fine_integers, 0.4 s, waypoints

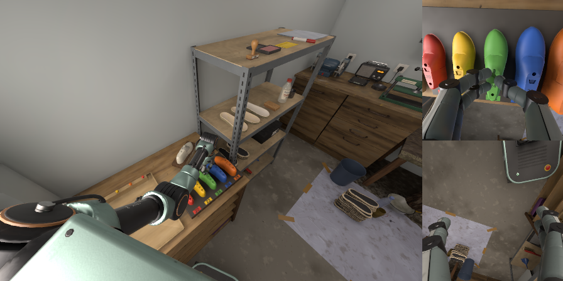R 182 -281 937, 1 -10 -100, 15 98 -10, 126, tips 0 -75 146, 12 74 147, -12 74 147. L 562 218 948, -8 5 -100, 86 -50 -9, 3, tips 0 11 145, 12 -9 146, -12 -9 146. Base. Camera 128 28 1680, 65 24 -72, 35 -94 0
18194,-28063,93694,2324,31127,-1532,12610,0,-7489,14558,1152,7366,14673,-1151,7367,14673,56226,21789,94803,-26475,-15309,677,290,0,1083,14457,1151,-943,14585,-1151,-892,14598,0,0,0

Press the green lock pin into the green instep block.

18205,-28057,93694,2325,31119,-1532,12610,0,-7487,14560,1151,7360,14675,-1152,7360,14675,56282,21701,93763,-26487,-15314,679,0,0,267,14082,1152,-321,14340,-1152,-266,14362,1,0,1
